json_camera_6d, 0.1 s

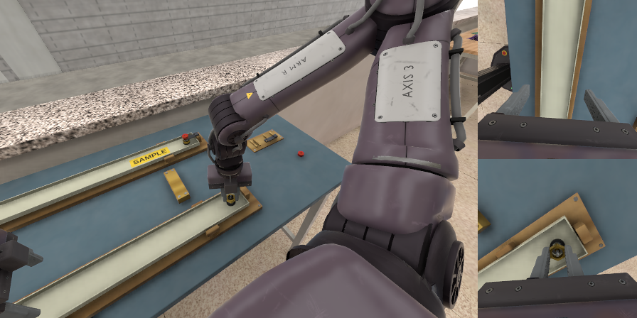R -24 112 568, 0 71 70, 99 -7 8, 24. L -380 231 349, 0 71 70, -56 -58 59, 92. Base. Camera 524, 0 -71 -70
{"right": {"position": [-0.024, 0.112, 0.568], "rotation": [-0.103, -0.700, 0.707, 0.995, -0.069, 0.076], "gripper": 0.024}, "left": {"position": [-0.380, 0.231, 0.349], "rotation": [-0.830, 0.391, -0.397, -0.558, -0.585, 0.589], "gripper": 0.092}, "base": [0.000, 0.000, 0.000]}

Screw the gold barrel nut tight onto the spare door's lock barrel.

{"right": {"position": [-0.024, 0.115, 0.572], "rotation": [-0.101, -0.700, 0.707, 0.995, -0.068, 0.075], "gripper": 0.000}, "left": {"position": [-0.380, 0.231, 0.349], "rotation": [-0.830, 0.392, -0.397, -0.558, -0.585, 0.589], "gripper": 0.092}, "base": [0.000, 0.000, 0.000]}
